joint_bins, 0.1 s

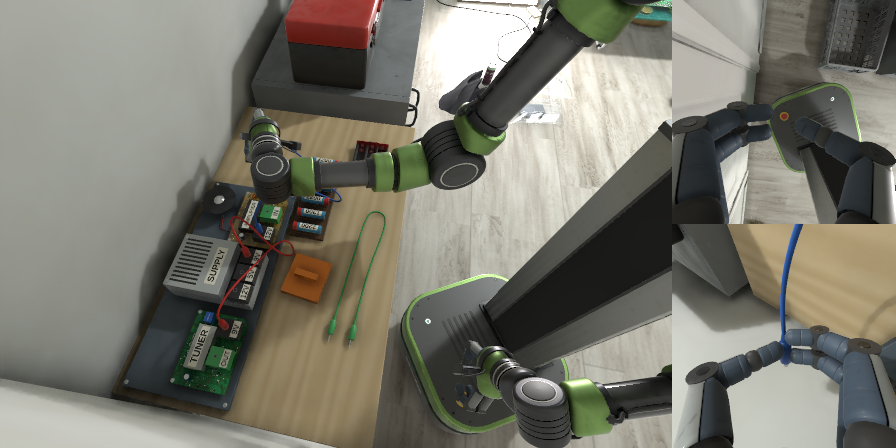R joints 11 15 79 93 84 109, 564 -532 943, 18 -76 -62, 36 64 -68, 2, tips 0 -8 127, 12 10 130, -12 12 132. L joints -11 -29 109 43 -80 62, 281 98 742, 23 -11 -97, -43 -90 0, 21, tips 0 19 130, 12 -19 130, -12 -19 130. Torso joints 660. Base. Camera 550 135 1585, -13 -50 -86, -95 30 -3

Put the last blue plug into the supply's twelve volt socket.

125 121 134 118 121 126 0 128 128 128 128 128 128 128 128 128 128 128 128 128 128 128 44 128 128 128 128 128 128 128 128 128 128 128 128 128
